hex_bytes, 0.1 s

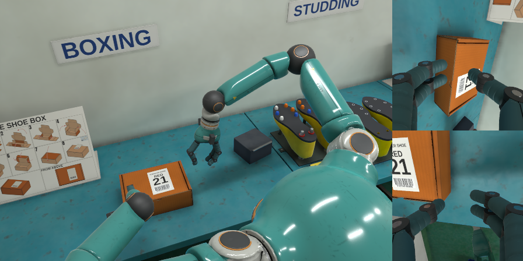R -24 785 886, -20 98 -6, 92 21 33, 34, tips 0 -26 146, 12 25 147, -12 25 147. L -237 789 701, -26 70 66, -26 -71 65, 28, tips 0 23 145, 12 -22 147, -12 -22 147. Base. Camera 949, -3 59 80, 100 6 0

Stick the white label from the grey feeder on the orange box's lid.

done
